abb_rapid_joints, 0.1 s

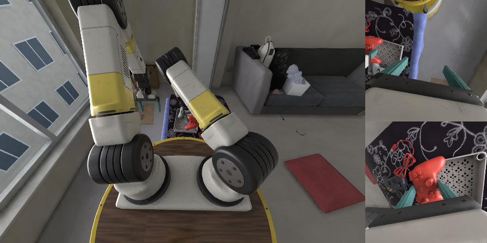R joints -37 75 -32 87 9 34 19, 612 -70 110, -2 -35 -94, 5 94 -35, 68. L joints 2 39 -9 110 -6 29 -4, 566 234 260, 0 0 -100, 0 100 0, 110. Camera -56 3 840, 67 1 -75, 2 -100 0
T_ROB_R: MoveAbsJ [-36.8,75.5,-32.1,87.3,8.7,34.1,19.5], vmax, fine, tool0;
T_ROB_R: g_MoveTo 68.1;
T_ROB_L: MoveAbsJ [2.0,39.5,-9.3,110.0,-6.4,29.4,-3.7], vmax, fine, tool0;
T_ROB_L: g_MoveTo 110.0;

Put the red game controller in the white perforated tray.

T_ROB_R: MoveAbsJ [-35.4,77.2,-32.2,83.5,8.5,35.5,19.5], vmax, fine, tool0;
T_ROB_R: g_MoveTo 58.4;
